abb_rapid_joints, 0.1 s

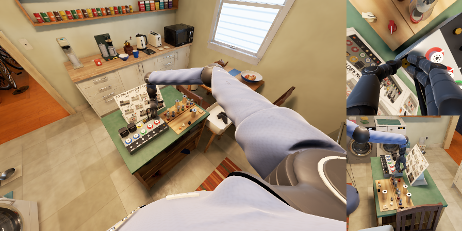R joints 79 19 -100 70 -73 -6 -22, 889 -71 929, 0 0 -100, -96 29 0, 11, tips 0 -17 177, 15 17 178, -15 17 178. Torso joints 921. Base. Head -17 49. Camera 150 -13 1736, 62 -20 -76, -29 -96 1
MoveAbsJ [79.0,19.4,-99.9,70.5,-73.0,-6.0,-21.9], vmax, fine, tool0;
g_MoveTo 10.7;
Set_thumb [0.0,-16.6,176.8];
Set_index [15.2,16.6,177.7];
Set_middle [-15.2,16.6,178.3];
Set_torso [920.7];
Set_base [0.0,0.0,0.0];
Set_head [-16.9,48.5];

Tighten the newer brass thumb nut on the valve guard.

MoveAbsJ [79.0,19.3,-100.0,70.5,-73.1,-6.0,-22.1], vmax, fine, tool0;
g_MoveTo 0.4;
Set_thumb [0.0,-4.6,171.8];
Set_index [15.2,6.8,173.8];
Set_middle [-15.2,6.6,175.3];
Set_base [0.0,0.1,0.0];
